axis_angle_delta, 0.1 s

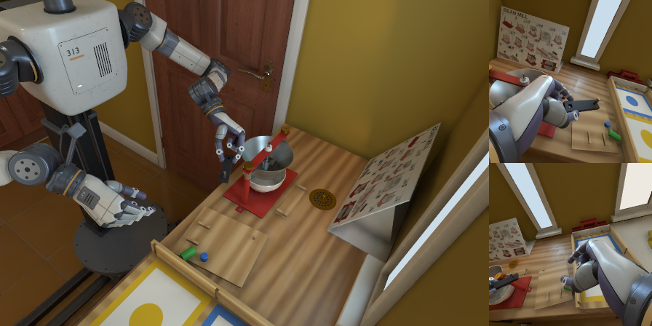R 560 -222 1116, 26 72 -64, 94 -34 0, 18, tips 15 24 124, 15 70 125, 6 43 74, -10 40 66, -22 39 60. L 579 72 1048, 35 -67 -65, -89 -46 0, 11, tips 15 -29 124, 16 -65 125, 7 -45 63, -10 -43 56, -22 -42 51. Base. Camera 960 -500 1686, -36 63 -69, 83 55 8

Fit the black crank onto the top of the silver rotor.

right position: 0.0 0.0 0.0; gripper: 1.8; thumb: 0.0 0.0 0.0; index: 0.0 -0.1 0.0; middle: 0.0 0.0 0.0; ring: 0.0 0.0 0.0; little: 0.1 0.1 -0.1
left position: 1.3 4.8 2.0; rotation: -0.02 0.01 -1.00 9.8; gripper: 0.0; thumb: 0.1 -1.2 -0.3; index: 0.2 1.2 -0.4; middle: 0.0 0.1 0.1; ring: 0.0 0.0 0.0; little: 0.1 0.1 0.1
base: 0.0 0.0 0.0
